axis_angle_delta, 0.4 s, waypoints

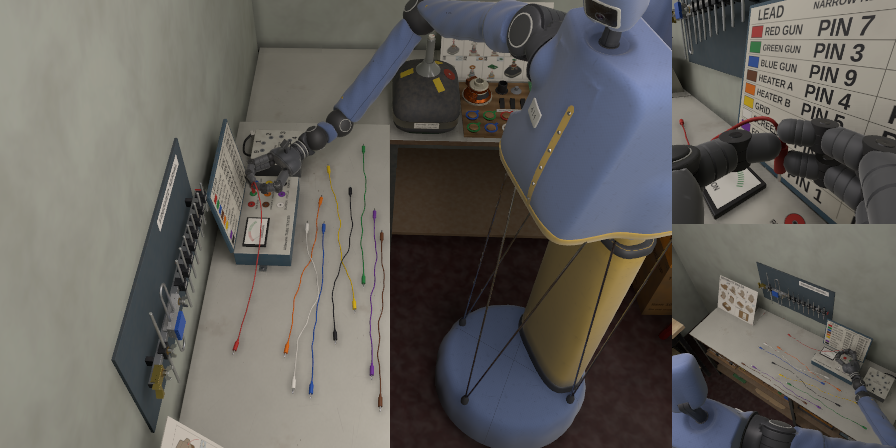R 829 -401 964, 87 49 -7, 49 -87 1, 0, tips 0 -14 160, 15 4 159, -15 11 161. Base. Camera 898 1048 2503, -14 -62 -77, -97 24 -2

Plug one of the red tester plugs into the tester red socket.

position: 2.1 -1.6 -4.3; rotation: -0.41 -0.52 -0.75 0.6; gripper: 0.1; thumb: 0.0 1.5 -1.0; index: 0.0 -1.0 -0.6; middle: 0.0 -1.5 -0.8
base: 0.0 0.0 0.0
